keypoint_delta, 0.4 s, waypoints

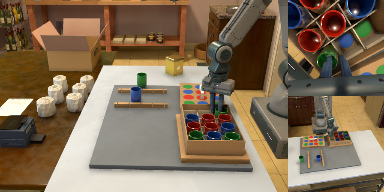R 276 544 1022, 4 100 -2, -85 4 53, 17. Base. Camera 632, 0 43 90, 100 0 0

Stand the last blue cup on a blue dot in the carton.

R464458522498500502498500502 B500500500
